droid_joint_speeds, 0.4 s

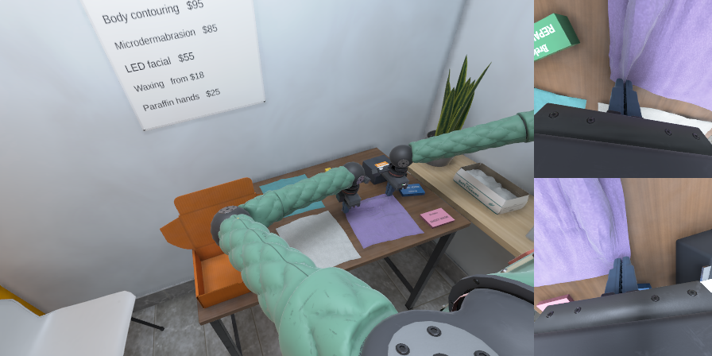R joints 71 61 -101 108 66 -65 -28, 684 -366 37, 8 -1 -100, 99 -14 8, 2. L joints 65 14 -94 92 61 -80 -18, 695 -149 31, 7 -1 -100, -99 15 -7, 2. Torso joints 811. Base. Camera 100 354 856, 74 -22 -64, -38 -92 -12

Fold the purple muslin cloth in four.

[0.00, 0.15, 0.03, 0.28, -0.32, 0.03, 0.22, 0.98, 0.03, 0.07, -0.03, 0.25, -0.26, 0.00, 0.22, 0.99, 0.000, 0.000, 0.000, 0.000]
